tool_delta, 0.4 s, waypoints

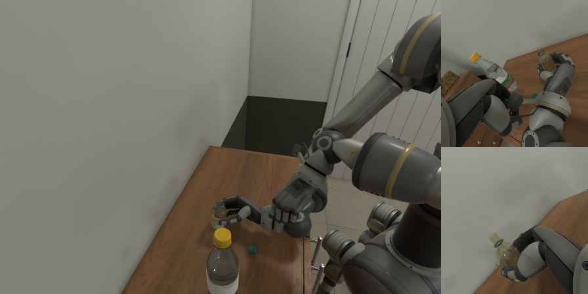R -6 513 488, -94 14 -31, -32 -8 94, 32, tips 13 15 105, 17 59 106, 2 59 105, -10 59 102, -23 53 91. L 144 463 424, 0 100 1, 85 0 53, 0, tips 15 -34 89, 16 -45 91, 6 -36 61, -9 -34 54, -18 -33 49. Camera 581, 0 52 85, 100 1 0

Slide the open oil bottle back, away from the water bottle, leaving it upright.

R497497499501499500485t501518496i501490498m500495499r499499500l500499501 L500499502500500500500t501498500i500502500m500500495r500500496l501499496
